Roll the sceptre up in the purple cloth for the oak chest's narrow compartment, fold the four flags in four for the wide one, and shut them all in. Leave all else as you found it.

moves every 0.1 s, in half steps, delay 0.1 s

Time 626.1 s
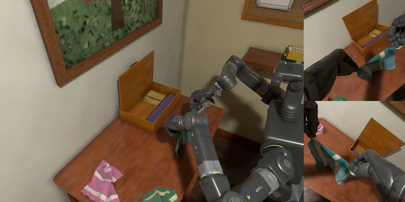C538 R559687469489599489409494541000t517545624i521559625m504553626r488550622l472552609e622659534 L532683430513596525575508434000t511457625i519451625m503450627r488453622l472451609e557663327

R541464549500490502500 L550462541496498502500
R543470553500492500500 L549466547496498502500
R541480557500494500500 L549476553
R538488558500494500500e566512538 L547486555498500500500
R540494561500494500500 L547494555498500502500
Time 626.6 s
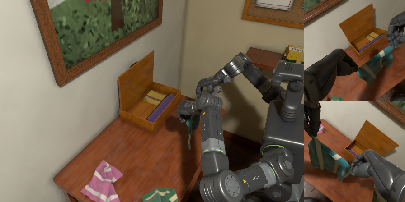C538 R569679482488599488406493534000t517545624i521559625m504552626r488550622l472552609e636660544 L544674442510597523576507436000t511457625i519451625m503451627r488453622l472451609e553652339

R540494561500494500500 L547496557
R540498561 L547498557498500502500
R538498558500496500500 L543498555e498466562
R533498546 L535498544498500502500e503468552
R524498532500496500500 L526498532
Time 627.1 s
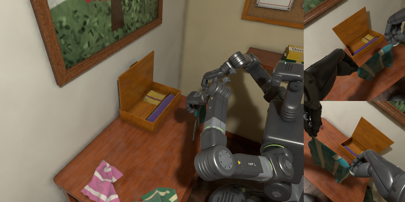C538 R579678498489599487405493529000t517545624i521559625m504552626r488550622l472552609e654665552 L556674457509597521576506436000t511457625i519451625m503451627r488453622l472451609e551644355

R511498515 L515498515
R504498504500500498500
R500498498
hold
hold
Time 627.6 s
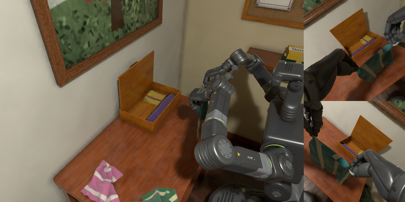C538 R582678503490599486404494528000t517545624i521559625m504552626r488550622l472552609e659667554 L559674462509598520576507436000t511457625i519451625m503451627r488453622l472451609e551641360

hold
L500498496
R500498496
L500498496
hold
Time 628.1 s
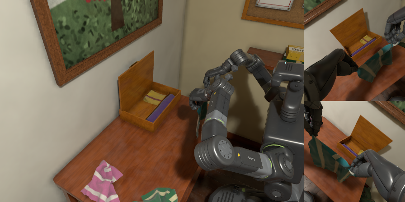C538 R582678502490599487404494528000t517545624i521559625m504552626r488550622l472552609e659667553 L559674461509598520576507436000t511457625i519451625m503451627r488453622l472451609e551641360

hold
hold
hold
hold
hold
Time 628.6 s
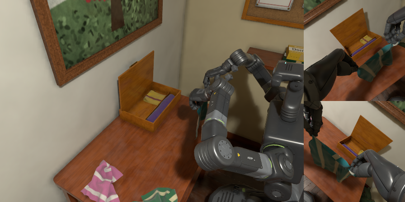C538 R581678502490599487404494528000t517545624i521559625m504552626r488550622l472552609e659667553 L559674461509598520576507436000t511457625i519451625m503451627r488453622l472451609e551641360

hold
hold
hold
hold
hold
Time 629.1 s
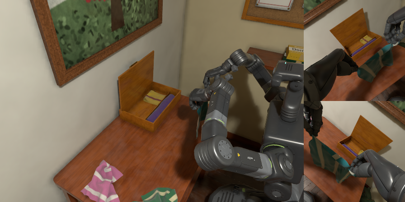C538 R581678502490599487404494528000t517545624i521559625m504552626r488550622l472552609e659667553 L559674461509598520576507436000t511457625i519451625m503451627r488453622l472451609e551641360

hold
hold
hold
hold
hold
R501500488500502500500 L497498490500502500500
